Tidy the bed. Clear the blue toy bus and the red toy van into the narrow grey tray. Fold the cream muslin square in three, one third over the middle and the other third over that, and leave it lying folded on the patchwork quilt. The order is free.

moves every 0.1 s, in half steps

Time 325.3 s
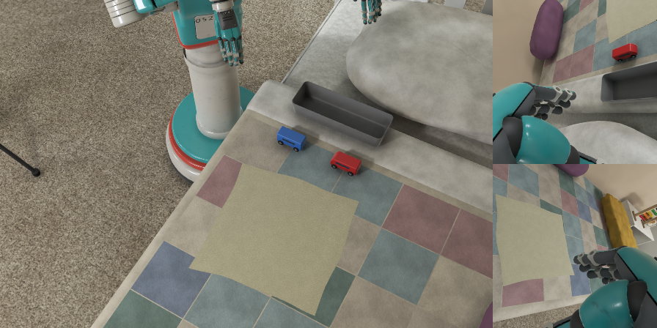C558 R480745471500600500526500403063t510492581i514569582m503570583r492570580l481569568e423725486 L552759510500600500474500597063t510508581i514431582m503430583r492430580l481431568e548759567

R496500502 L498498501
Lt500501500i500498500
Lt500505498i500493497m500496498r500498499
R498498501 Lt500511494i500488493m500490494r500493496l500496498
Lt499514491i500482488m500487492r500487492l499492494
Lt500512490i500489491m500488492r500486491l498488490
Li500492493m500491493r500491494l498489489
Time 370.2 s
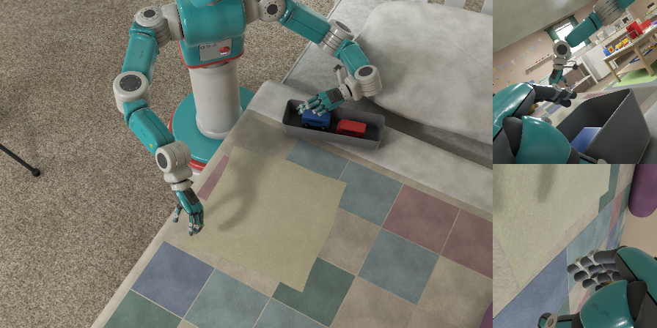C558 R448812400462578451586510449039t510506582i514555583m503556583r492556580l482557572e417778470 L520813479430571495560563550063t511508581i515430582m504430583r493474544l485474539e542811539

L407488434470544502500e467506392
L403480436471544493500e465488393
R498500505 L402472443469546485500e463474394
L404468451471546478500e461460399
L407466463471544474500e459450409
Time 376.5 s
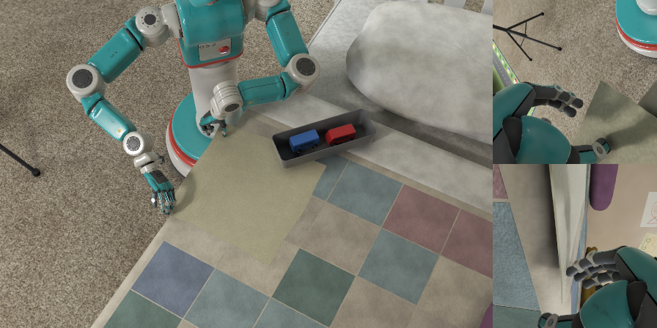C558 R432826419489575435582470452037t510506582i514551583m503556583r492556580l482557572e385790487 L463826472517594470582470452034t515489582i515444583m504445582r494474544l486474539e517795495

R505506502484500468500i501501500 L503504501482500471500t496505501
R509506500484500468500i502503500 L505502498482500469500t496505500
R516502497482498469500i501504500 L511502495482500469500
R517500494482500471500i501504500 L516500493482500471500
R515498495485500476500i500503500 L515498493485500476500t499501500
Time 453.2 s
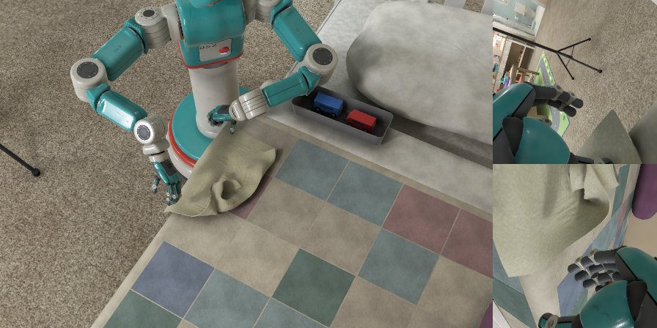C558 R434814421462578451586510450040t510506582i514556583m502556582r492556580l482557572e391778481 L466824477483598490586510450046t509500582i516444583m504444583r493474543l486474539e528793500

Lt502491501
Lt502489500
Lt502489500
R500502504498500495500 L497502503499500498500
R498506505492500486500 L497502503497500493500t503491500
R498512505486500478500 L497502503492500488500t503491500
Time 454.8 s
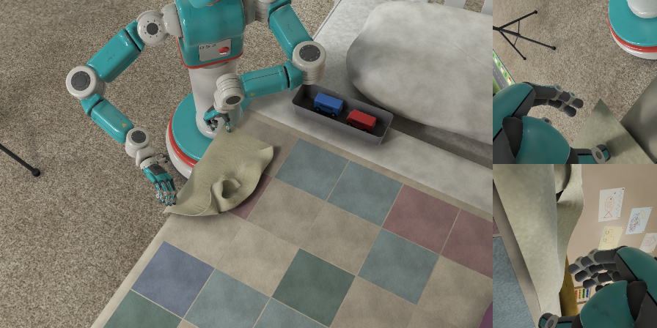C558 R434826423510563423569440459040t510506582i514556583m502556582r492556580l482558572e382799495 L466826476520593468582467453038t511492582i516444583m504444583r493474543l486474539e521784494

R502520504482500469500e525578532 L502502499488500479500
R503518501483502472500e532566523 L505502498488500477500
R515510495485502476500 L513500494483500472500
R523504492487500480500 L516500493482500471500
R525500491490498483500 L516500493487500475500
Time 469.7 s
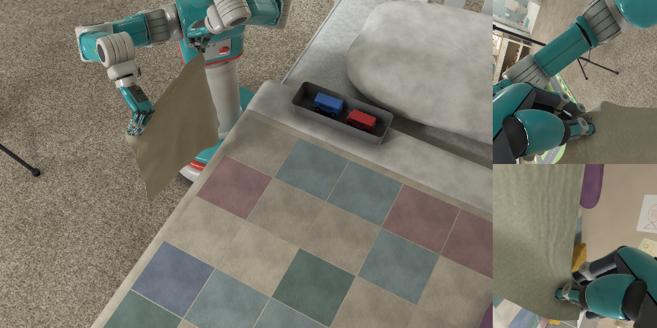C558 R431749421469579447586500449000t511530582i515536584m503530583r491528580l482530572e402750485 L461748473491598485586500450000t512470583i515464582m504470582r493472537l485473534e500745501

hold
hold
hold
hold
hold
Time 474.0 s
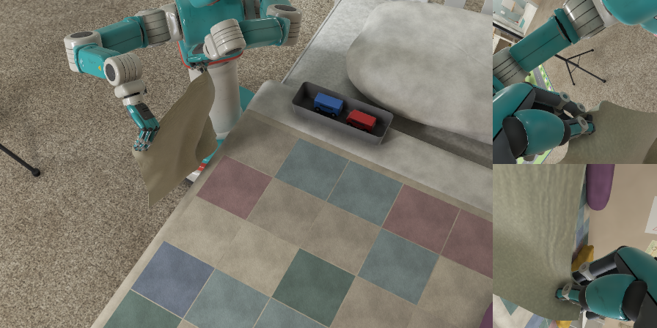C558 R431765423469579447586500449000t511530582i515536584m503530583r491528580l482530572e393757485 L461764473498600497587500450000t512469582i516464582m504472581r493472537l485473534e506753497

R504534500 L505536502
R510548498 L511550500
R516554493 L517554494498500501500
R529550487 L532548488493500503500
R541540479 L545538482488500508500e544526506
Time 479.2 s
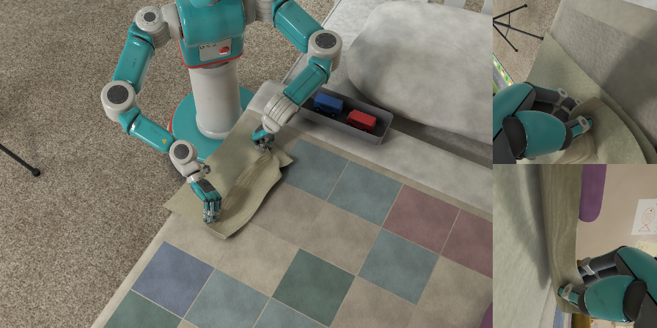C558 R461821409492574433581466453001t510532581i515543584m502543584r490545583l479544574e407789473 L496821457520593468581466453000t514467580i516455583m504463581r494472540l486474537e531781500

Rt500469500i498518498m501519498r501514499 Lt495532500i500485500m500473502r500501504
Rt500476500i499511498r502507498l501508499 Lt497526500i500491500r500501503l500500501
Rt500491499i500504499m501504499l501505499 Lt499509500i500497500m500496500l500500501
Rt500499500i501500500 Li500501500r500500501
Rm500499501l501501499 Lt500498501
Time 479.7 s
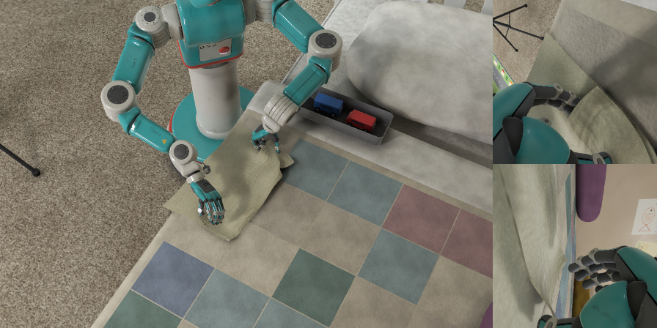C558 R461821409492574433581466453042t510505582i514556582m503557582r492556580l482557572e407789473 L496821457520593468581466453042t510495582i516444583m504443583r494474544l486474539e531781501

Lt500498500m500501500
Rt500501500i500499500
hold
R496496506501500502500 L495498504501500502500
R489496509502500504500 L491496509502500504500
R483494512502500505500 L487494510502500505500
R483492512503500507500 L487494510503500507500
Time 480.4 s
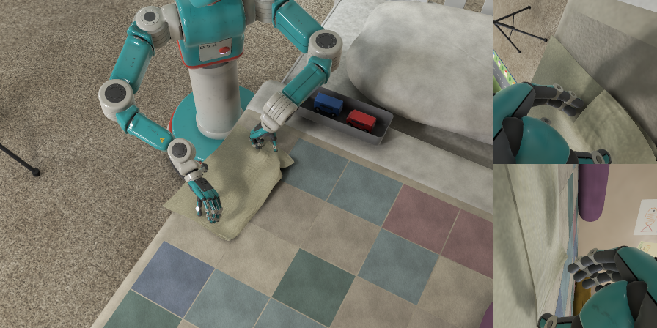C558 R459821410491575434582468452040t510506582i514556582m503556583r492556580l482557572e406788473 L495821458518593469582468452040t510494582i516444583m504444583r494474544l486474539e531781501

R487494510 L489496509
hold
hold
hold
R491494509506500508500 L512494497
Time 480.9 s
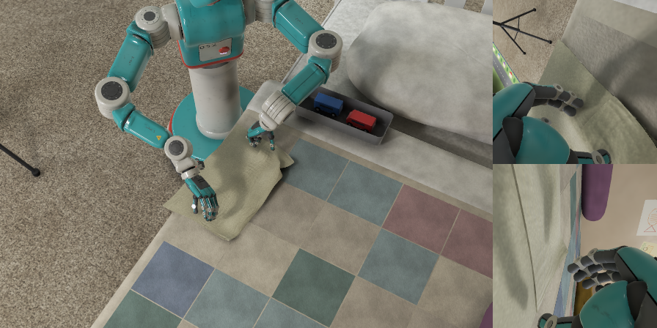C558 R458820411489575435582470452040t510506582i514556582m503556583r492556580l482557572e404787474 L493820458516594470583471452040t510494582i516444583m504444583r494474544l486474539e531781501

R481490515510500517500 L525490493
R471488519513500525500 L535488491
R464488523517500528500 L543486488
R463488525518500529500 L544486487499500498500
R463486525516500530500e498462505 L545486489e499490498
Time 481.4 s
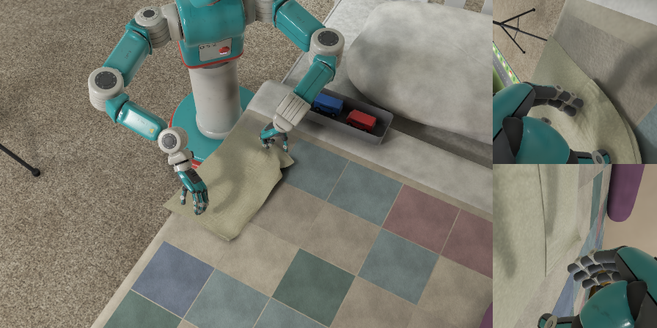C558 R450818416473579445586495450040t510506582i514556582m503556583r492556580l482557572e401778475 L502818455516594470583470452040t510494582i516444583m504444583r494474544l486474539e532780501

R465488524513500525500e494472505 L537492490
R466492522510500517500e488484508 L526500495499500498500
R470496520506500508500 L514510498
R473496519 L506514499
R473498519 L501518502
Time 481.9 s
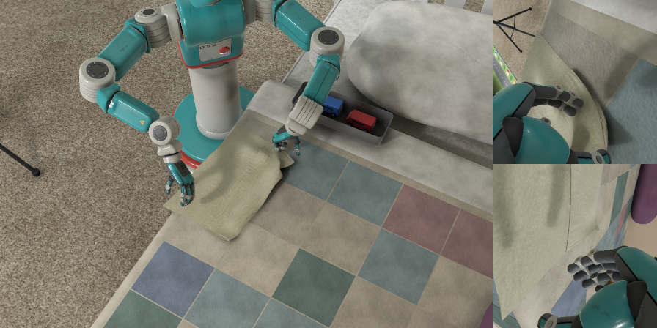C558 R441816421462579451586510450040t510506582i514556582m503556583r492556580l482557572e396774478 L509819453517594470582470452040t510494582i516444583m504444583r494474544l486474539e532780502

R472498517 L499518503
R476498515 L501514502
R483498512 L501510502
R492498508 L500506504
L500502504
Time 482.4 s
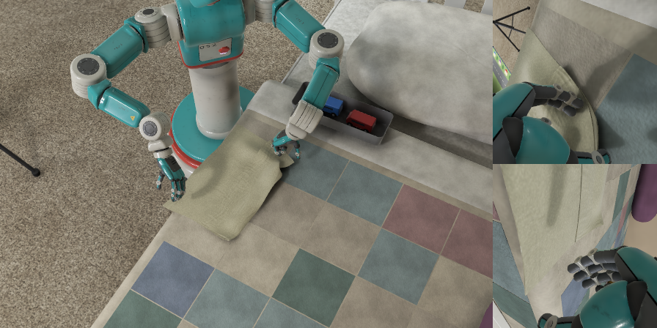C558 R436816424462579451586510450040t510506582i514556582m503556583r492556580l482557572e391774481 L509822452517594470582470452040t510494582i516444583m504444583r494474544l486474539e532782502

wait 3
Li500499500
L499498503
hold
hold
L500500504
L501500506
L501502508
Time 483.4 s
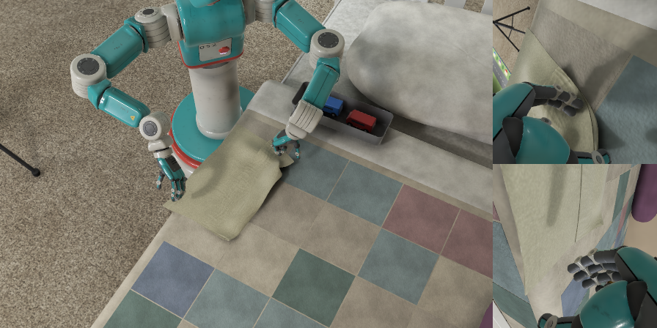C558 R436816424462579451586510450040t510506582i514556582m503556583r492556580l482557572e391774481 L509822453517594470582470452040t510494582i516444583m504444583r494474544l486474539e532782502

L504502509i500499500
L507502510
L507502510
L508502512
L508502512
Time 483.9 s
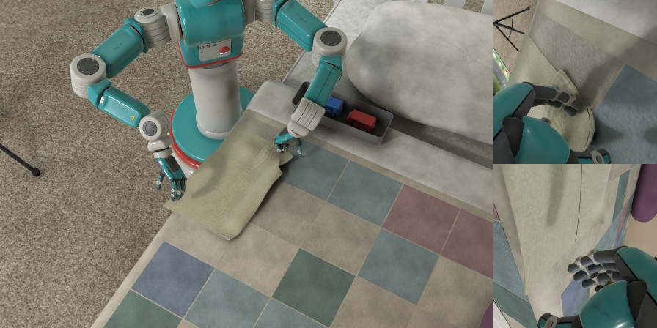C558 R436816424462579451586510450040t510506582i514556582m503556583r492556580l482557572e391774481 L510822455517594470583470452039t510494582i514445583m504444583r494474544l486474539e534782503

L508502512i502498500
L507502510
L507502510i503498500
L505502511i503498500
L504502509
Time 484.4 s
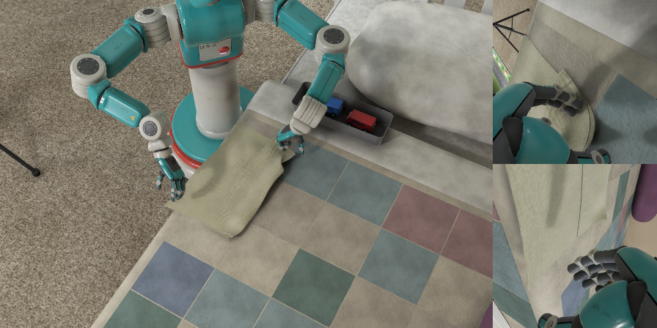C558 R436816424462579451586510450040t510506582i514556582m503556583r492556580l482557572e391774481 L511823457517594470583470452039t510494582i515445582m504444583r494474544l486474539e536782505

Li503497500
hold
hold
L502490504i502496501
L502478504
L498466505i500498500
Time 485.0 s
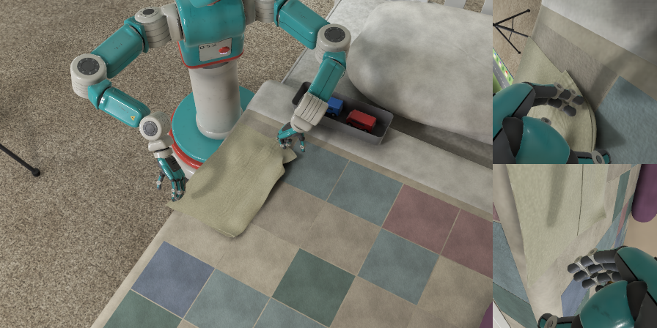C558 R436816424462579451586510450040t510506582i514556582m503556583r492556580l482557572e391774481 L512820457517594470582470452041t510494582i518441583m504444583r494474544l486474539e536781505

L491462509i498502500
L467472519504500509500
R499500503 L441484531510500517500i499502500
L427496537512500523500
L424500541512500523500
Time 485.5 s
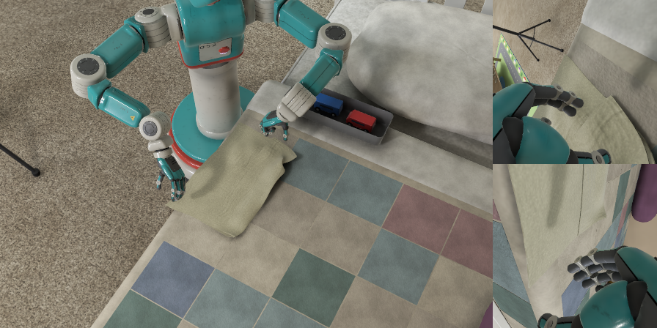C558 R436816424462579451586510450040t510506582i514556582m503556583r492556580l482557572e391774481 L499815463505597477585483451040t510494582i516444583m504444583r494474544l486474539e537781506

L424504541512500523500e492514492
L424504541512500521500e492510492
L424504541512500521500
L428502539512500521500
L438502532511500519500
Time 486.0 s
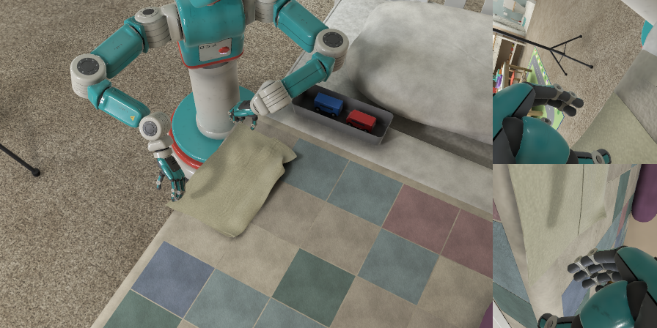C558 R436816424462579451586510450040t510506582i514556582m503556583r492556580l482557572e391774481 L479816474487598487587505450040t510494582i516444583m504444583r494474544l486474539e535784504

L454502525508500514500
L474500516504500509500
hold
L499500503
hold
hold
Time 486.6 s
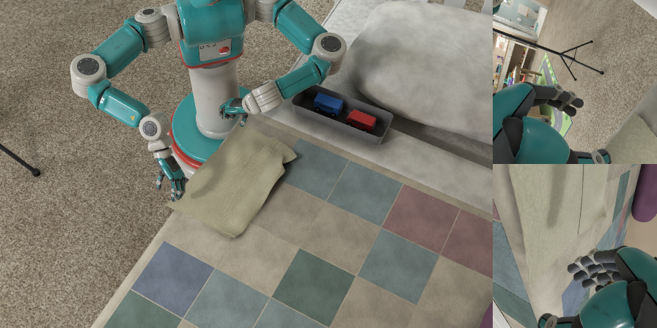C558 R436816424462579451586510450040t510506582i514556582m503556583r492556580l482557572e391774481 L474817476482598490586511450040t510494582i516444583m504444583r494474544l486474539e534786503

hold
R502518505 L503522501
R506538508 L504542500
R505538506 L503542501
R502526504 L501528502
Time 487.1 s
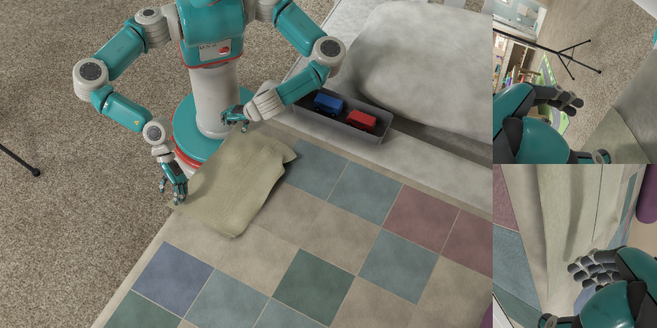C558 R437823425462579451586510450040t510506582i514556582m503556583r492556580l482557572e392777480 L475824476482598490586511450040t510494582i516444583m504444583r494474544l486474539e534790504

R502514504 L501514502
hold
hold
R498500501501500502500
Ri501501501 Lt502501501
Ri501501501
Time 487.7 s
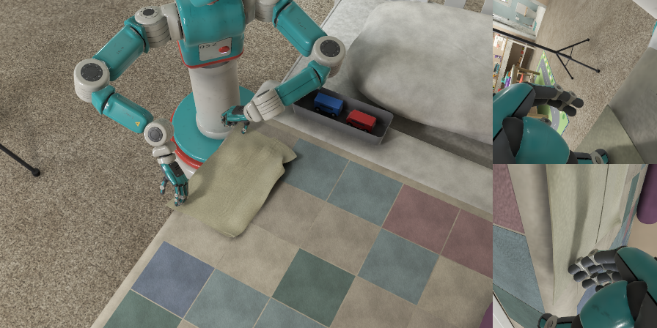C558 R437824425462578451586510450040t510506582i513555582m503556583r492556580l482557572e393778480 L475824476482598490586510450039t509493582i516444583m504444583r494474544l486474539e533790504

R495502498i501501501 L489504500
R486502489 L469502499t502502500
R478502481i501502500 L453502499
R475502478 L446502498
R479502483 L458502499t499493501
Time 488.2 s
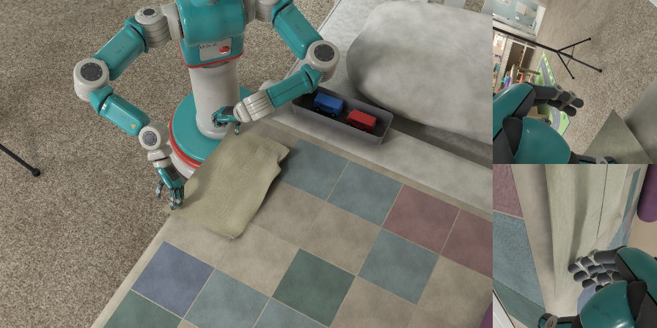C558 R434824422462578451586510450041t510506582i514557583m503556583r492556580l482557572e392778480 L467824475482598490586510450046t512500582i516444583m504444583r494474544l486474539e529791500

L477502502t499492501
Ri501499500 Lt498491500
Ri501498500 L496502502t498490500
Lt499490500
Ri501497500 Lt500491500
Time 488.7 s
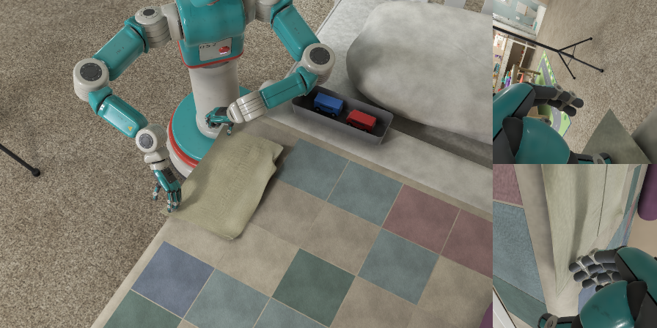C558 R433824421462578451586510450041t510506582i514558582m503556583r492556580l482557572e392778480 L465824475482598490586511450042t509496582i516444583m504444583r494474544l486474539e527791499

Lt500492500
Ri501496501 Lt501493500
R496500502
hold
Ri501495500
R496502502498502496500 L499500503498500495500t502496500
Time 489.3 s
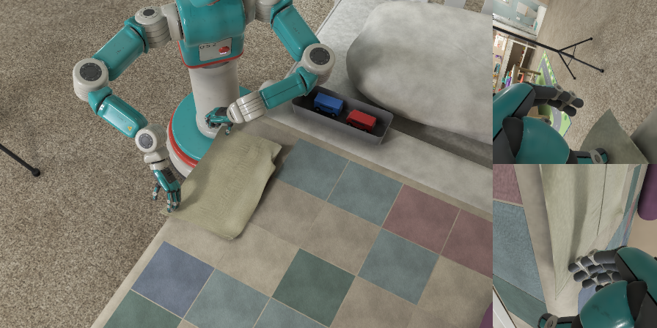C558 R433823421462578451586510450041t510506582i514557583m503556583r492556580l482557572e392778480 L465824475482598490586511450038t509492582i516444583m504444583r494474544l486474539e527791499

R496504502492502488500 L499502503492500488500
R497506503488500479500 L497504503488500479500t502498500
R497508503484500474500i501496500 L496504502485500472500
R500508504482500471500 L496504502484500470500t502500500
R500508504482500469500 L496504502482500471500t501501500
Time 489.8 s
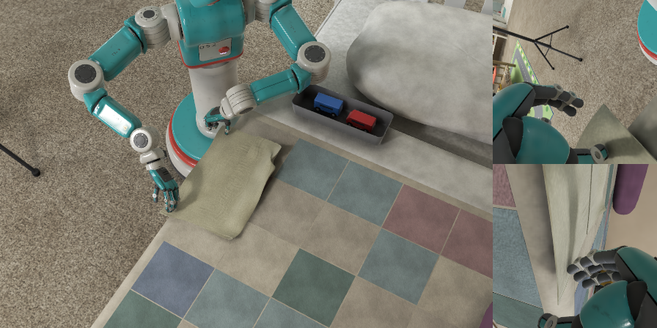C558 R433825421477578442586488450039t510506582i514554583m503556583r492556580l482557572e387782484 L464825475501598479586488450036t510490582i516444583m504444583r494474544l486474539e524786496

R500508504484500468500i501498500 L498504501482500471500t500503500e476468485
R500508504484500470500i501499500 L498504501482500469500t499504500
R503506503482500471500i501500500 L501502502482500469500
R507506501482500469500i501501500 L504502500482500471500
R512504497482500469500i501502500 L509502496482500471500
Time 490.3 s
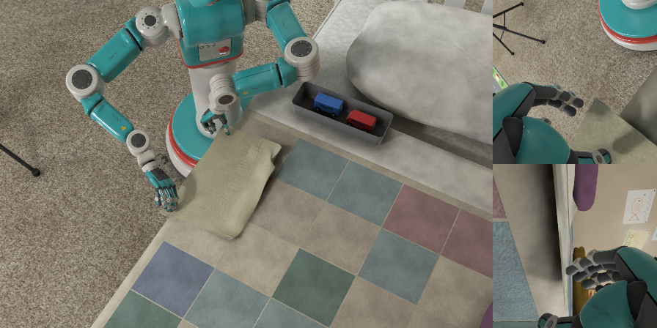C558 R434827420498571430578457454038t510506582i514553583m503556583r492556580l482557572e384792489 L465826474527589464578458455040t510494582i516444583m504444583r494474544l486474539e517778493

R517500494482500469500i500503500 L515502493482500469500
R517498494483500472500 L516500493485500472500
R513498494487500480500 L515498493488500479500
R509500496492500488500i499501500 L510498498492500486500
hold
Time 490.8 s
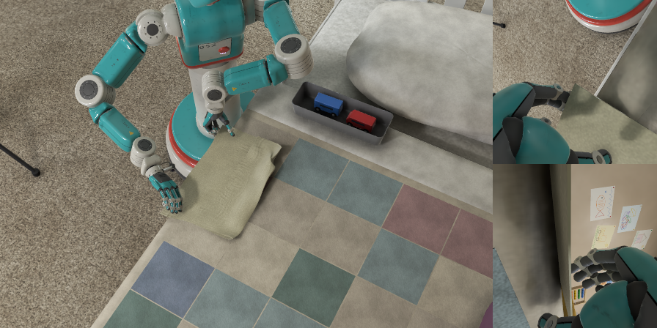C558 R438827418512561422566436461040t510506582i514555583m503556583r492556580l482557572e387804492 L469826472545576453567436462040t510494582i516444583m504444583r494474544l486474539e513774491

R501498502499500498500
hold
hold
R502494504t500506500i500495500m500495500r500495500l500494500 L499498503t500495500i500504500m500505500
R500492504 L499496503
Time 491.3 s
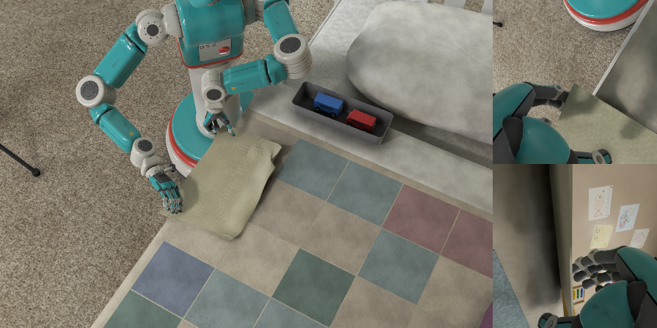C558 R438827418513561422566436461038t510507582i514555583m503555583r492555580l482556572e387804492 L469826472546575453566436462038t510493582i516445583m504445583r494474544l486474539e512774491

R497492503i500495500m500495500r500495500l500495500 L497494503t500495500i500505500m500505500
R497492503t500504500i500495500m500494500r500495500l500494500 L498492505t500496500i500505500m500505500
R498492505t500504500i500495500m500494500r500495500l500494500 L498492505t500496500i500506500m500505500
R498492505i500495500m500494499r500495500l500494500 L497494503t500496500i500506500m500505500
R497492503t500504500i500495500m500494499r500495500l500495500 L497494503t500496500i500506500m500505500
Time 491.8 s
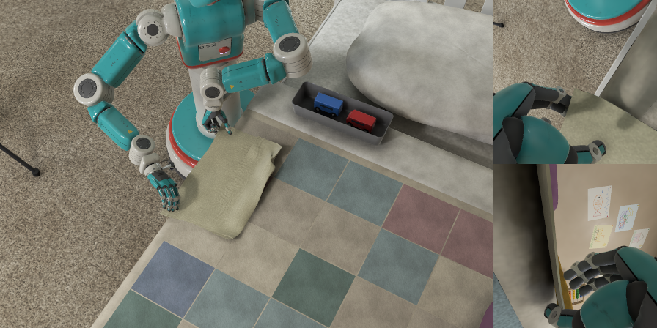C558 R437825419513561422566436461022t510514582i514546583m503545583r492546580l482546572e386803492 L468825472546576453567436462023t510486582i516454583m504453583r494474544l486474539e512773491

R497492503t500504500i500495500m500495500r500495500l500495500 L497492503t500496500i500506500m500505500
R497492503t500504500i500495500m500496500r500495500l500495500 L499492503t500495500i500506500m500506500
R497492503t500504500i500495500m500496500r500495500l500495500 L499494503t500495500i500506500m500506500
R498492505t499504500i500495500m500495500r500495500l500495500 L498494505t500495500i500506500m500506500
R498492505t499504500i500495500m500495500r500495500l500495500 L498492505t500495500i500507500m500506500
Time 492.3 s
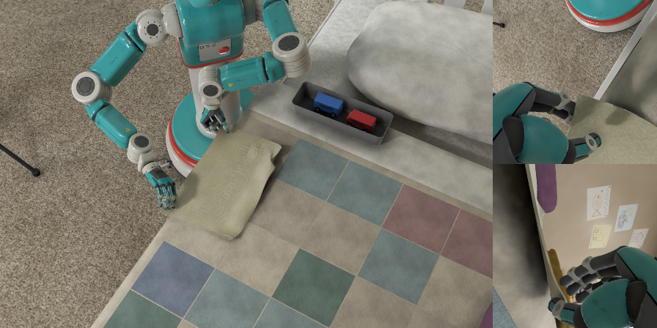C558 R436824419513561422566436461009t510520582i514539583m503538583r492539581l481538572e385801493 L467823473546575453566436462008t510480582i516462583m504462583r494474544l486474539e511773491

R497492503t500504500i500495500m500495500r500495500l500495500 L498492505t500495500i500507499m500506500
R497492503t500504500i500495500m500495500r500495500l501495500 L497494503t500495500i499506498m500506499
Rt500505500i500494499m500495500r500495500l501495500 Lt500495500i499505498m500506499
Rt500505500i500494498m500495500r500494500 Lt500493500m500505500
Rt500506500 Lt500492499
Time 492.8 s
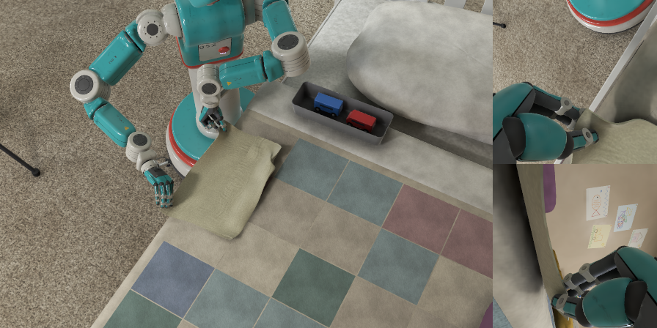C558 R436822419513561422566436461000t510523583i514534583m503532584r492531581l482531572e384800493 L466822473546575453566436462000t510476583i517469582m504468584r494474544l486474539e511772491

Rt500508499 Lt500491498
Rt501513495i499493497m500496497 Lt502476491i496507497m498512493r500500499
Rt504529484i498484492m501490494 Lt505462477i493515492m496519486r500500498l500500498
Rt508539468i496476485m502486490 Lt509455461i491521485m494524478
R501498502t509541463i496474482m502486490 Lt509456462i492522484m494523479r500500498
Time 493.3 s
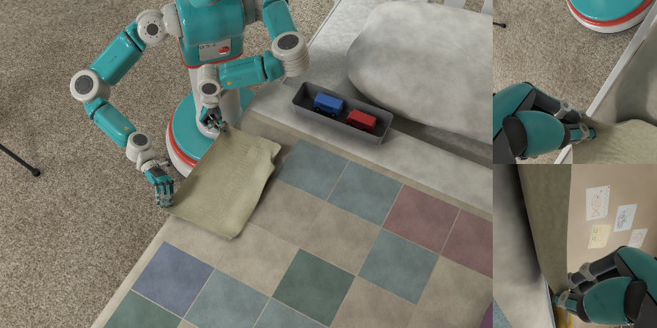C558 R436822420513561422566436461000t510526583i514534583m502529583r492528581l482530572e384800493 L466822473546575453566436462000t510472583i515469582m504470584r494474542l486474538e511772491

Li492521485r500500498l500500498
Rt508539464 Li491519486m494521480
Lr500500498
Ll500500498
Lr500500498
hold
Lr500499499l500499499
R505492498500500504500 L507492501502500505500
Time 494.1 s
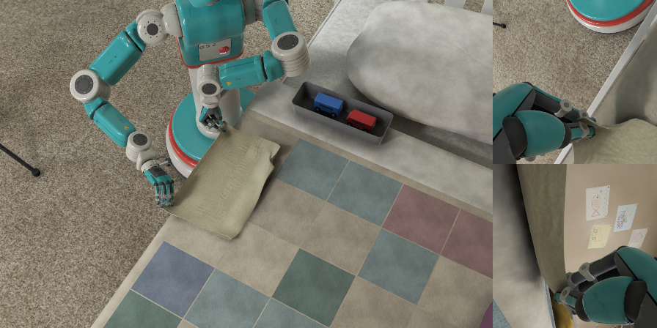C558 R436822420513561422566436461000t510527582i515534583m503529583r492528581l482530572e384800493 L466822473546576453566436462000t510472583i516470582m504470583r494473538l486473534e511772491

R513480494506500513500 L514480498506500513500r500499499
R521464488511500519500 L524468494511500519500
R526454484514500527500t508538465 L531458491516500526500
R529452482516500530500 L536456486518500529500m494521481r500499499
R531454482516500532500 L537456486516500532500
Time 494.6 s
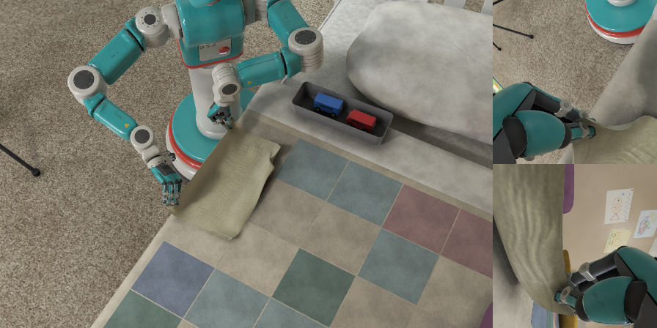C558 R441814416502570428576452455000t510527582i515534583m503529583r492528581l482530572e387787485 L472814470531587462576454455000t510472583i516470582m504470583r494472537l486473534e521772495

R535458480517500534500 L541460484516500532500
R540462478517500534500e566430455 L544464480516500530500
R544468476516500532500e574436460 L546470480516500530500
R543474474516502532500 L546478480518500531500
R544488476514500527500 L546490480518498529500
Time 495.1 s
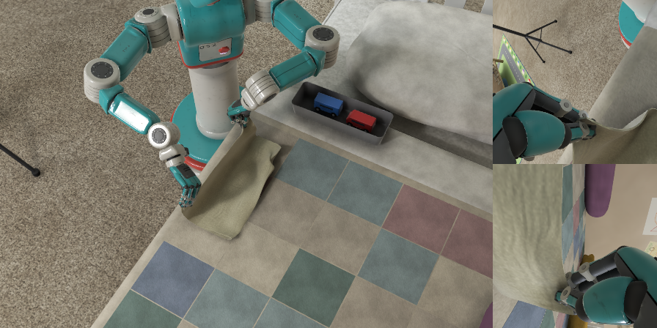C558 R451806410480578441585483450000t510528582i515534583m503529583r492528581l482530572e402771475 L482806465505597477585484450000t510472583i515471581m504470584r494472537l486473534e529776499

R543502479507500516500 L544504480513498525500i492518487
R539516480503500507500 L542516481509500520500
R535526480502500504500 L538526483510500517500
R532532484500500504500 L535530485509500516500
R530534484 L535532485509500516500i492518487
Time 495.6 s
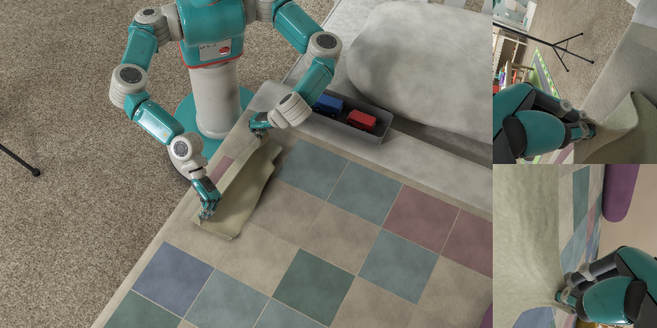C558 R461811405474579445586493449000t510528582i515535583m503530583r492528581l482530572e417773470 L492811459487598487586505450000t510472583i515471581m504470584r494472537l486473534e530782500

R532534484 L535532485509500516500
R532534484501500502500 L533534485509500516500
R528532485 L530530489508500512500
R520526491 L525524493507498510500
R512516497 L516514497505498506500
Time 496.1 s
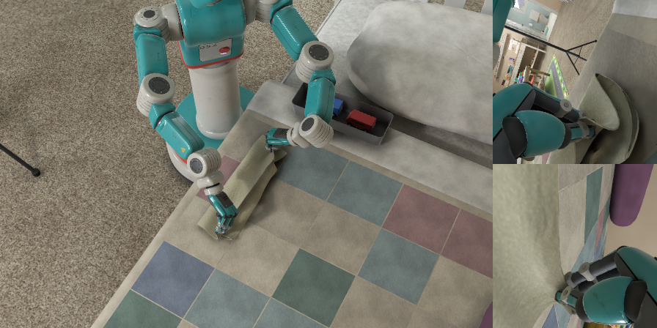C558 R469819400473579445586494449000t510528582i515535583m503530583r492528581l482530572e432781470 L500819454475597494585519451000t510472583i515471581m504470584r494472537l486473534e524786496

L506508504
L499502507500500500500
L500498509
hold
hold
hold
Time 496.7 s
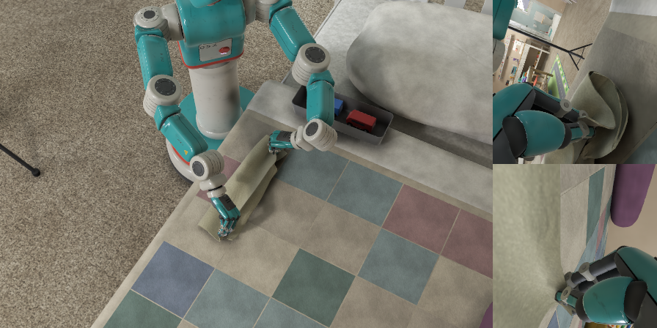C558 R470820399473579445586494449000t510528582i515535583m503530583r492528581l482530572e434782470 L500820454473596495585521451000t510472583i515471581m504470584r494472537l486473534e523787496

R497498508500500500500 L497498508500500500500
hold
L499498507
hold
Rt508537466 Lt508458464
Rt506533475i497479487m501492493r499503500l499503501 Lt506464473i495513491m496516486r500500501l500500501
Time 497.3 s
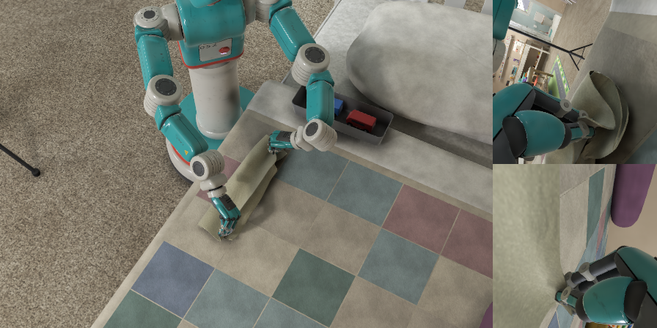C558 R470820399473579445586494449000t510528582i515535583m503530583r492529581l482530572e434782470 L500820454473596495584521451000t510472583i515471581m504470584r494472537l486473534e523787495

Rt502514492i499496497m500505498r499511501l498511502 Lt503481489i499500498m499499496r500501502l500501502
Rt500490500i499511500m500514499r499516500l499516500 Lt500504498i501485501m500485499r500502506l501501504
Rt500484501i499512499m500515499r500516500l500515499 Lt500516499i501484501m500483499r500501504l500501503
Rt500480502i499511499m501513499l501508499 Lt500520500i500484501m500485500
Rt500489501i500506499m500506500r501505499l501505499 Lt500514501i499492500m500492500r500500501l500500501
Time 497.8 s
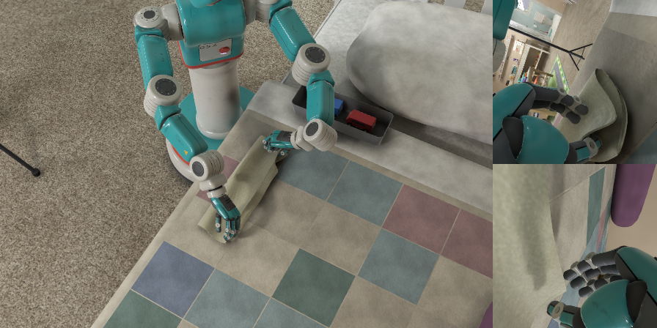C558 R470820399473579445586494449024t510514582i514548583m503548582r491547581l481547573e434782470 L500820454473596495584521451023t510485582i516452583m504451582r494473542l485474537e523787496

Rt500497500i500501500 Lt500504500i499498500m500498500r500500502l501500502
Rm500499500 Lm500501500
Lm500502500l500500501
Rt500501500
R499496507497500497500 L501496506498500496500
R502494505495500494500 L504494505496500491500
